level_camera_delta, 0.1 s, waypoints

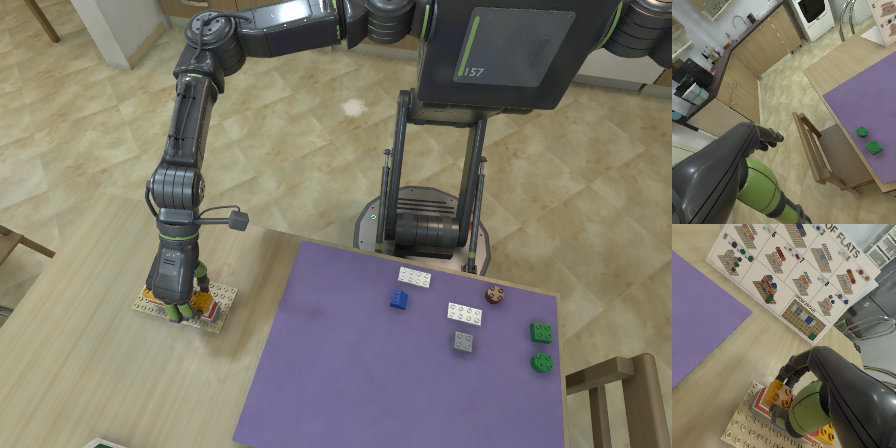R -255 653 250, 1 100 0, -25 0 -97, 26, tips 16 27 124, 24 68 125, 6 67 124, -10 43 56, -22 42 51. L 547 433 241, 0 100 0, 11 0 99, 96, tips 15 12 123, 21 -106 124, 4 -106 125, -13 -107 122, -28 -104 102. Base. Camera 738, -1 85 53, 100 1 0

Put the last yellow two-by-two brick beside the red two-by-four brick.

R499504501500501501484t503529489i497486496m500486495r499500500l501499501 L500500500500500499500 B500501500
